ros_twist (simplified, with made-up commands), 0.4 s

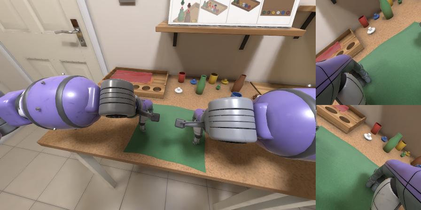R 461 -90 17, 0 0 -100, 99 -10 0, 52, tips 15 13 124, 21 80 125, 4 80 125, -13 81 121. L 483 94 18, 0 0 -100, -99 10 0, 51, tips 15 -14 124, 21 -80 126, 4 -80 125, -13 -81 122. Base. Head 8 42. Camera 214 12 361, 74 10 -67, 14 -99 0

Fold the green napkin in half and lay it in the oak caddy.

right_twist: {linear: {x: -0.003, y: -0.001, z: -0.009}, angular: {x: 0.00, y: 0.02, z: -0.02}}
right_gripper: {position: 0.052}
right_thumb: {thumb_x: 0.000, thumb_y: 0.000, thumb_z: 0.000}
right_index: {index_x: 0.000, index_y: 0.000, index_z: 0.000}
right_middle: {middle_x: 0.000, middle_y: 0.000, middle_z: 0.000}
right_ring: {ring_x: 0.000, ring_y: 0.000, ring_z: 0.000}
left_twist: {linear: {x: 0.000, y: 0.000, z: -0.008}, angular: {x: 0.00, y: 0.00, z: 0.00}}
left_gripper: {position: 0.052}
left_thumb: {thumb_x: 0.000, thumb_y: 0.000, thumb_z: 0.000}
left_index: {index_x: 0.000, index_y: 0.000, index_z: 0.000}
left_middle: {middle_x: 0.000, middle_y: 0.000, middle_z: 0.000}
left_ring: {ring_x: 0.000, ring_y: 0.000, ring_z: 0.000}
cmd_vel: {linear: {x: 0.000, y: 0.000}, angular: {z: 0.000}}
head: {pan: 0.00, tilt: 0.00}
